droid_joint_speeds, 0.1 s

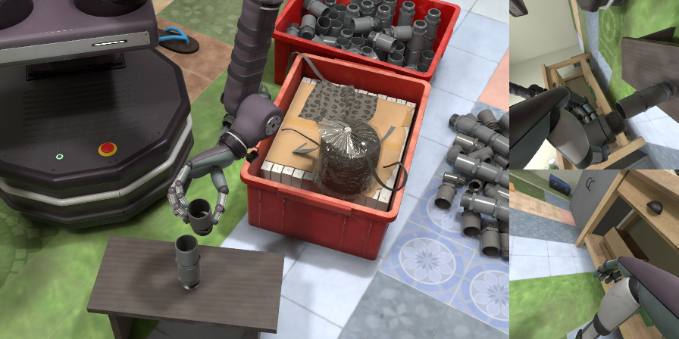R joints 7 38 -11 90 -4 12 -16, 686 -397 560, 0 0 -100, 100 0 0, 114, tips 15 -24 137, 21 109 141, 4 109 141, -13 110 136, -28 111 118. L joints 37 56 1 113 -96 -53 -78, 611 236 420, 88 -29 -38, 33 94 6, 40, tips 16 -12 139, 21 -67 141, 4 -67 140, -12 -67 136, -28 -63 121. Torso joints 200. Camera 1445 136 1496, -65 17 -74, 23 97 2

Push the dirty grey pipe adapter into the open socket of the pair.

[0.00, 0.00, 0.00, 0.00, 0.00, 0.00, 0.00, 0.00, 0.000, 0.000, 0.000, 0.000, 0.000, 0.000, 0.000, 0.000, 0.000, 0.000, 0.000, 0.000, 0.000, 0.000, 0.000, -0.26, -0.10, 0.14, 0.17, 0.60, 0.48, -0.20, 0.78, -0.011, -0.008, 0.000, 0.000, 0.000, 0.000, 0.000, 0.000, 0.000, 0.000, 0.000, 0.000, 0.000, 0.000, 0.000, 0.000]
